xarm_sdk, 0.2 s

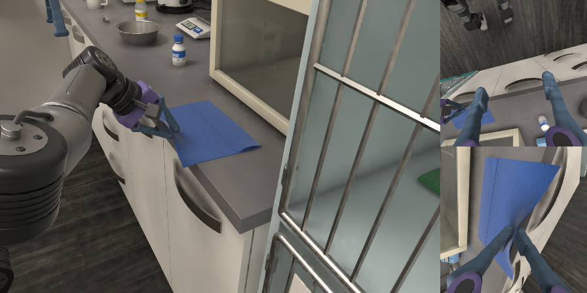R 587 -153 919, 68 0 -74, -74 0 -68, 2. L 438 151 1076, 0 0 -100, 0 100 0, 100. Camera 350 -750 1322, 43 70 -57, 87 -49 5
right.set_servo_cartesian([587.4, -153.1, 918.9, -137.5, 0.0, -89.7])
right.set_gripper_position(15)
left.set_servo_cartesian([438.0, 150.5, 1076.2, -180.0, 0.0, -179.8])
left.set_gripper_position(850)

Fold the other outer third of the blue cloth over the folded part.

right.set_servo_cartesian([590.8, -153.3, 932.9, -145.2, -0.2, -89.7])
right.set_gripper_position(0)
left.set_servo_cartesian([438.0, 150.7, 1076.1, -180.0, 0.0, -179.9])
